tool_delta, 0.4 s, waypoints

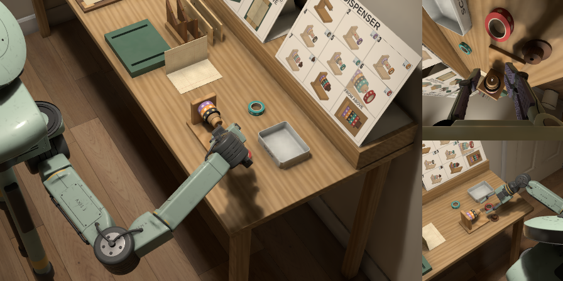R 30 1490 1283, -2 64 77, -73 51 -45, 49. Base. Camera 1571, -1 76 65, 100 1 0

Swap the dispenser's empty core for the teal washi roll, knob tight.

R464500533501497503500 B500500500
